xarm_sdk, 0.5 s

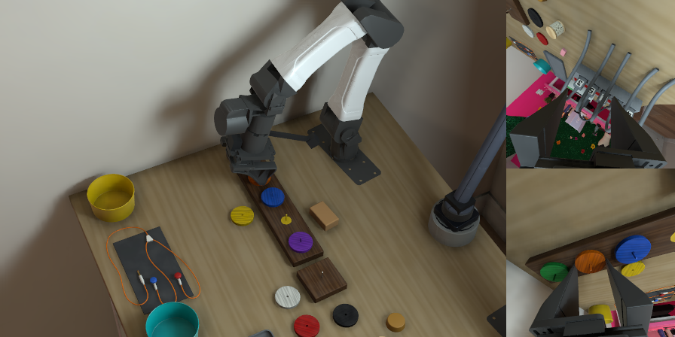R 270 -329 33, 25 -7 -97, 29 96 0, 49. L 302 336 143, 58 -41 -71, 14 90 -41, 75. Camera 939 675 1433, -36 -55 -75, -84 55 0
right.set_servo_cartesian([270.5, -328.7, 33.4, 179.9, 15.0, 163.1])
right.set_gripper_position(554)
left.set_servo_cartesian([301.7, 336.1, 143.3, -149.7, 35.2, -169.9])
left.set_gripper_position(850)

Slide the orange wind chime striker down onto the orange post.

right.set_servo_cartesian([270.5, -328.2, 34.4, 179.9, 14.8, 163.1])
right.set_gripper_position(701)
